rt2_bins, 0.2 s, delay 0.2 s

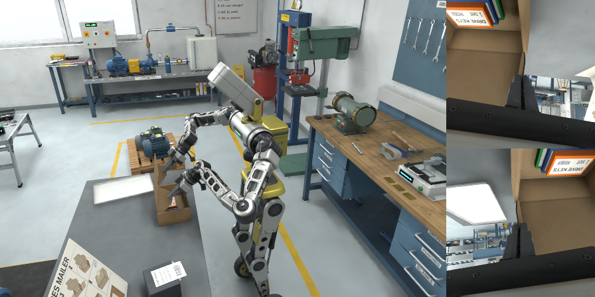R 471 -135 169, 73 12 -67, -20 98 -3, 2. L 482 108 169, 72 -18 -67, 28 96 4, 2. Base. Camera 588 1305 1007, -26 -85 -46, -95 31 -3

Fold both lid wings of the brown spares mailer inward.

0 123 133 123 135 111 104 254 122 123 123 121 112 153 254 128 128 128
